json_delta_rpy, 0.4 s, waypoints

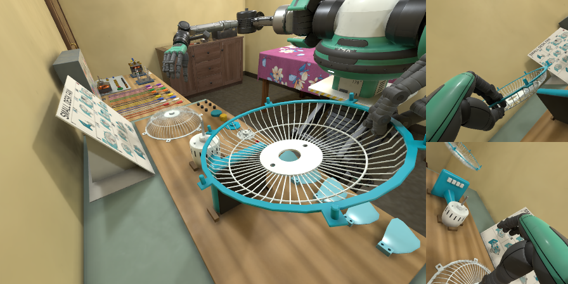R 529 -354 1036, 25 33 -91, 55 73 42, 96, tips 15 -12 123, 21 106 124, 4 106 125, -13 107 122, -28 104 102. L 481 279 1099, 58 -33 -75, -65 36 -67, 0, tips 15 -42 123, 24 -53 126, 6 -54 125, -10 -41 57, -21 -41 52. Base. Camera 773 372 1246, -36 -74 -57, -87 48 -9

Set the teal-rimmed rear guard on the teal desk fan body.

{"right": {"position": {"x": 0.0, "y": -0.3, "z": 0.0}, "thumb": {"thumb_x": -0.1, "thumb_y": 0.1, "thumb_z": 0.0}, "index": {"index_x": 0.0, "index_y": -0.1, "index_z": 0.0}, "middle": {"middle_x": 0.0, "middle_y": -0.1, "middle_z": 0.0}, "ring": {"ring_x": 0.0, "ring_y": -0.1, "ring_z": 0.0}, "little": {"little_x": 0.0, "little_y": -0.1, "little_z": 0.0}}, "left": {"position": {"x": 0.2, "y": -101.2, "z": 19.8}, "rotation": {"roll": -1.6, "pitch": -2.6, "yaw": -0.1}, "thumb": {"thumb_x": 6.2, "thumb_y": -35.8, "thumb_z": -21.7}, "index": {"index_x": -6.2, "index_y": 22.8, "index_z": -12.0}, "middle": {"middle_x": -0.9, "middle_y": 19.5, "middle_z": -12.4}, "ring": {"ring_x": -0.2, "ring_y": -1.1, "ring_z": -1.1}, "little": {"little_x": -0.1, "little_y": -1.2, "little_z": -1.1}}, "base": {"forward": 0.1, "left": -0.2, "turn_left": 0.0}}
